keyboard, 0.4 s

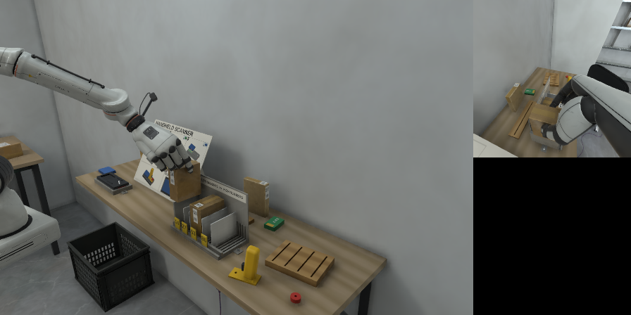R -189 420 1063, 37 87 33, 66 1 -75, 26, tips 21 33 177, 22 96 178, 10 64 89, -15 61 79, -31 60 72. Base. Camera 643, -1 35 94, 100 3 0

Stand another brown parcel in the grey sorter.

> d10 f3 s8 x15
